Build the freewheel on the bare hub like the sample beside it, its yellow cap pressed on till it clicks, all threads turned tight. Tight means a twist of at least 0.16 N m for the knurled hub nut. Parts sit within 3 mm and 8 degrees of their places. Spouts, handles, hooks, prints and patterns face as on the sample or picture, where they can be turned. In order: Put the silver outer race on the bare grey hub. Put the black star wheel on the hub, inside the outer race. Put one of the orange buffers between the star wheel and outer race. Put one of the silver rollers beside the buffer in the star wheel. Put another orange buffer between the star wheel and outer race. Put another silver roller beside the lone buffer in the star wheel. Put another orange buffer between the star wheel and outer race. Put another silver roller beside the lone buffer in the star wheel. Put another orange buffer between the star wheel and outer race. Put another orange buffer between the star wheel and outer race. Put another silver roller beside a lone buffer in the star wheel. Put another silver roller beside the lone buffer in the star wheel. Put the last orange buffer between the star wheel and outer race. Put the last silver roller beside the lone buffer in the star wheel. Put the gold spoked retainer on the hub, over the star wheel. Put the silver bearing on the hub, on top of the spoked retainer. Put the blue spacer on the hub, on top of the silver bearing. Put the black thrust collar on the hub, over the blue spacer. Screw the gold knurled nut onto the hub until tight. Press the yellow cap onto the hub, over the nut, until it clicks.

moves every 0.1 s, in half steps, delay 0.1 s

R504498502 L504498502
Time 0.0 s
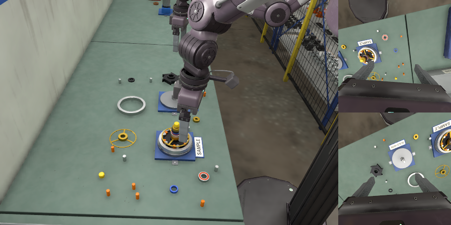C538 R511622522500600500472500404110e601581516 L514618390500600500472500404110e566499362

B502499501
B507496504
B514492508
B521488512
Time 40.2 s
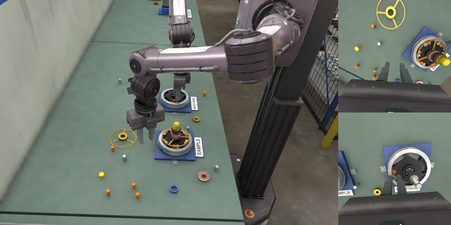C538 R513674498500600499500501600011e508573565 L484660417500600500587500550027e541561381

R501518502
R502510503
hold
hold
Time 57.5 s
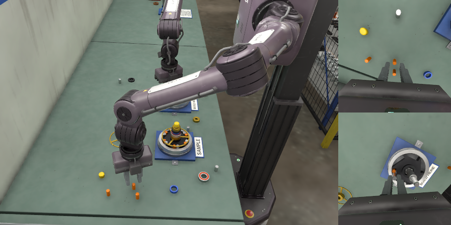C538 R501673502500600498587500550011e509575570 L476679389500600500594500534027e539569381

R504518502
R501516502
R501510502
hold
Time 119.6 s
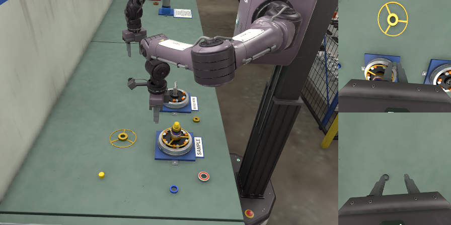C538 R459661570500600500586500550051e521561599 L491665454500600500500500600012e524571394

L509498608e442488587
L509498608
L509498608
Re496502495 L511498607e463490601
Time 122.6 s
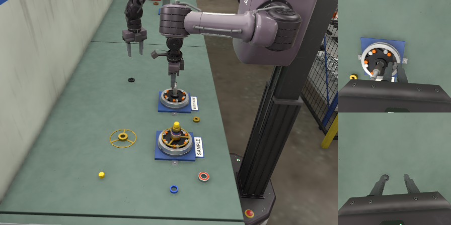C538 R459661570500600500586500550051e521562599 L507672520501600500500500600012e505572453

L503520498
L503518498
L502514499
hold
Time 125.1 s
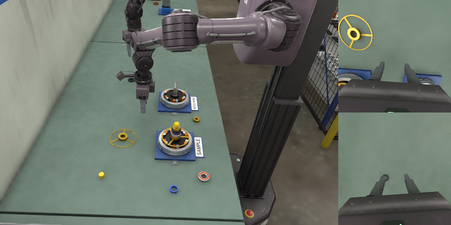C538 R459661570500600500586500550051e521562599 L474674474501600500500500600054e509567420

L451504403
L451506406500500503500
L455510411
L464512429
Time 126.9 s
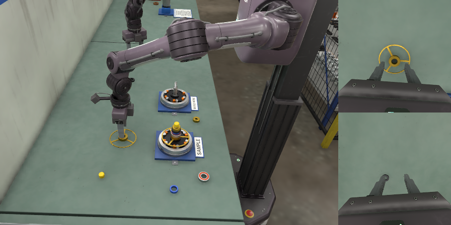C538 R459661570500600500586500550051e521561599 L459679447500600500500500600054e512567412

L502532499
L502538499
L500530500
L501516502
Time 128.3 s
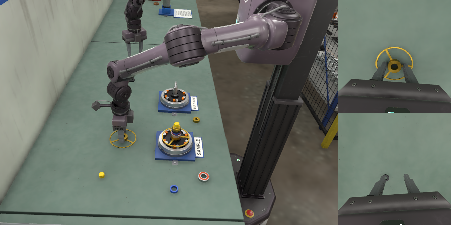C538 R459661570500600500586500550051e521561599 L459687447500600500500500600037e511573414

L504494502
L512476511
L520454522500496500500
L538444541500490500500
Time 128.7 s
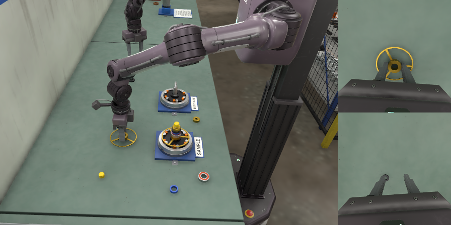C538 R459661570501600500586500550051e521561599 L460685448500600500500500600036e511571414

L553446560500486500500
L562452571500484500500
L564456574500482500500
L562458576500482500500
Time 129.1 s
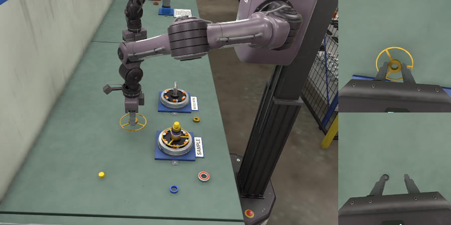C538 R459661570500600500586500550051e521561599 L472672462500600500489500599036e512566411

L562460576500482500500
L562460576500484500500
L564460577502484499500
L564460574502482499500e485488545
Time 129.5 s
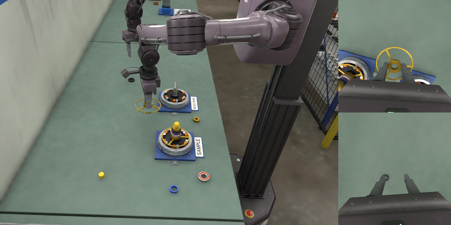C538 R459661570501600500586500550051e521562599 L485664479499600500476500597036e510564417

L564460574499482498500e485464558
L562458576500482500500e487460564
L562462576500482500500e489462567
L564472574500482500500e490476571
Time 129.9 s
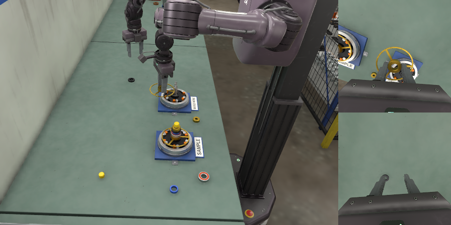C538 R459661570501600500586500550051e521562599 L497656493500600500464500593036e508558426

L560486570502482499500e491496563
L544510549502486499500
L526526526500490500500
L511520507
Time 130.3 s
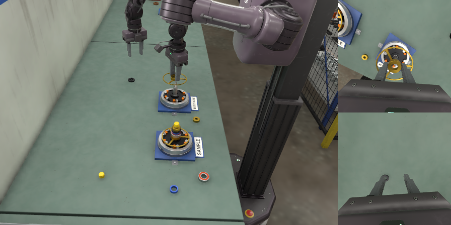C538 R459661571500600500586500550051e521562599 L510655509500600499452500588036e505558442

L503506500
hold
hold
hold
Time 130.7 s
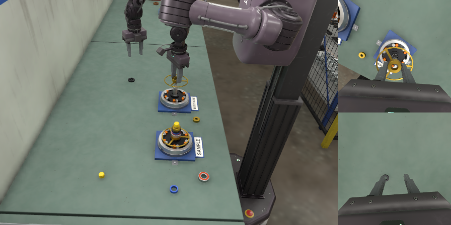C538 R459661570500600500586500550051e521562599 L510657509500600500451500587036e505558442

hold
L502498496
L501498494
hold
hold
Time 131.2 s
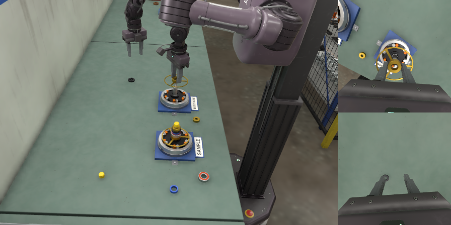C538 R459661570500600500586500550051e521562599 L510657509500600500451500587036e505558442

hold
L502500499
L502504499502498499500
L502512499
L503520498
L503524498
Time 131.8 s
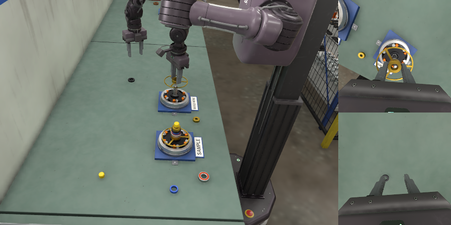C538 R459661570500600500586500550051e521562599 L510658509500600500450500587036e505559442

L502526499
L502524499
L503524498
L503524498
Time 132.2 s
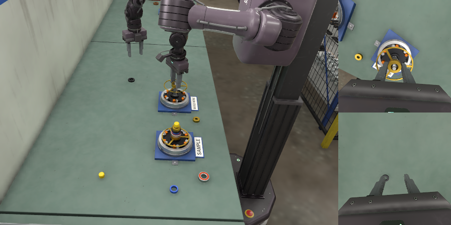C538 R459661570500600500586500550051e521562599 L510664509501600500450500587036e505563443

L502526499
L502526499
L502524499
L502522499
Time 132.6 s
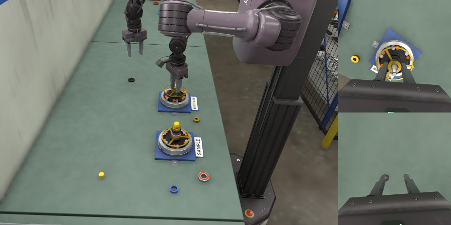C538 R459661570500600500586500550051e521562599 L510670509501600500450500587036e504567444

L503520498
L503512498
hold
hold
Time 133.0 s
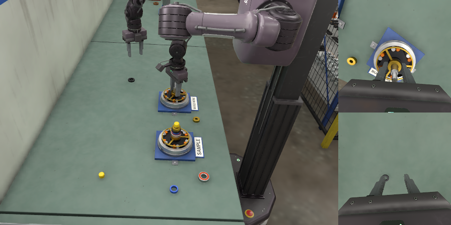C538 R459661570500600500586500550051e521562599 L510674509500600500451500587036e504569444

L502498499
hold
hold
hold
L503498498500500500513
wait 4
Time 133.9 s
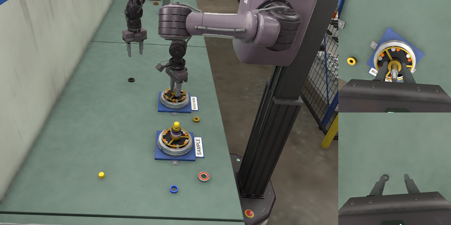C538 R459661570500600500586500550051e521562599 L510674509501600500450500587043e504569445

hold
L502490499
L502464499
L502434496501500502506
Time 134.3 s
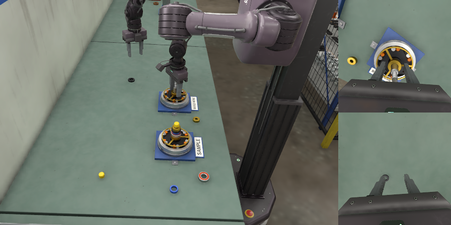C538 R459661570500600500586500550051e521562599 L510672509501600500450500587049e504567444

L502410493
L507416474
L517454438
L523492407e516486414
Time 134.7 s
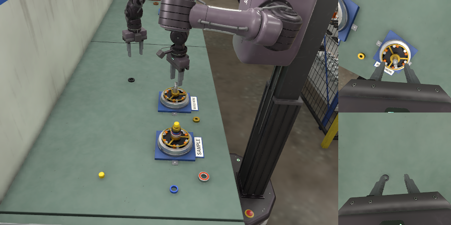C538 R459661570500600499586500550051e521562599 L511656505500600501451499587055e506559434

L525512393
L527518392
L528520394
L526518395
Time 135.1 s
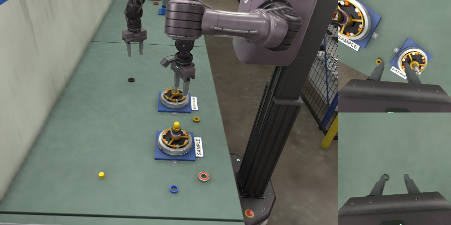C538 R459661570500600500586500550051e521562599 L516658482500600501450499587055e512559412

L526518395e558504406
L526520395
L526520395
L528518396
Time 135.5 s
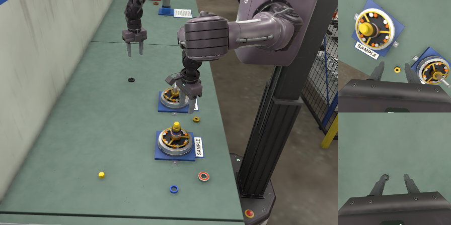C538 R459661570501600500586500550051e521562599 L520662462500600501451499587055e523560396

L528518396e612536416
L525518396e631542421
L526520395e641540437
L526520395
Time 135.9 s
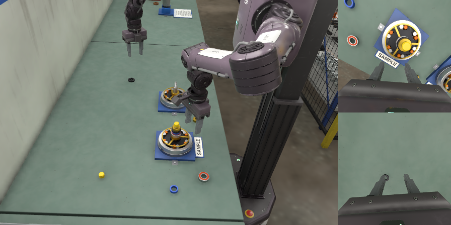C538 R459661570501600500586500550051e521562599 L526666440500600501451499587055e549568376

L528520396e637528476
L526520398e619514490
L526524400e601504502
L523530410e573504508
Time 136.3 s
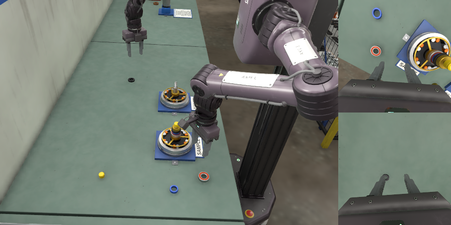C538 R459660570500600500586500550051e521562599 L532672414500600501450499587055e586573370

L516534439498502501500
L509530467
L504514486
L502502499
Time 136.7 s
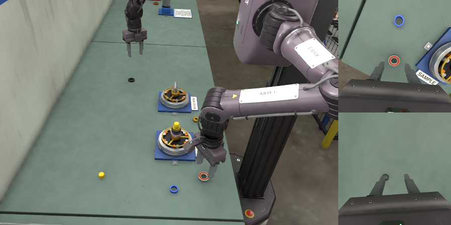C538 R459661570500600500586500550051e521562599 L534678402500600500451500587055e592574370

hold
hold
hold
hold
